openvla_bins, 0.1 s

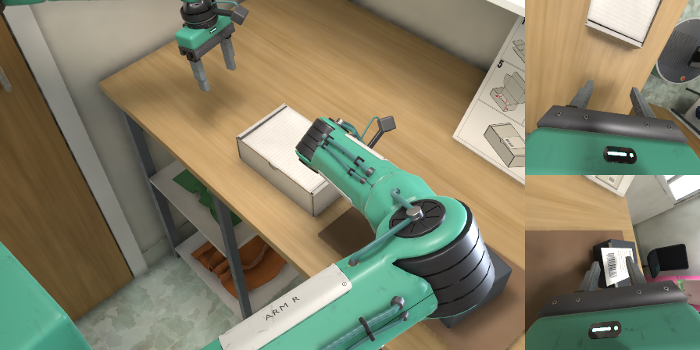R 267 72 966, 81 57 14, 26 -12 -96, 49. L -92 -204 1185, 18 72 67, -62 61 -48, 70. Base. Camera 909, -9 -65 -76

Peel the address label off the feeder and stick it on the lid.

130 131 125 127 129 128 114 128 128 128 128 128 128 163 128 128 128
